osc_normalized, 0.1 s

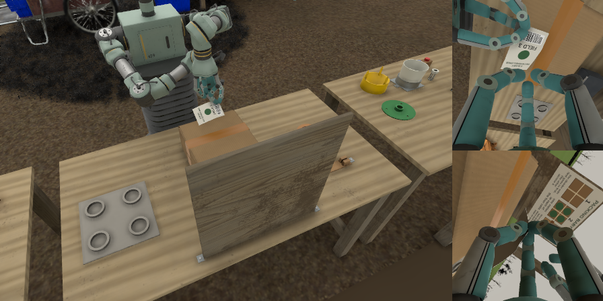R 579 115 222, 94 0 -34, 34 0 94, 0, tips 0 -8 146, 6 4 146, -5 4 146. L 610 64 299, 2 1 -100, 63 78 2, 10, tips 0 14 146, 11 -6 146, -11 -6 147. Base. Camera 1445 -214 921, -63 26 -73, 41 91 -2

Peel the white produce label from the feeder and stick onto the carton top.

[-0.003, 0.000, -0.010, 0.000, 0.000, 0.000, 0.97, 0.000, 0.000, 0.000, 0.000, 0.000, 0.000, 0.000, 0.000, 0.000, -0.001, -0.004, -0.019, 0.000, 0.000, 0.000, 0.86, 0.000, 0.000, 0.000, 0.000, 0.000, 0.000, 0.000, 0.000, 0.000, 0.000, 0.000, 0.000]
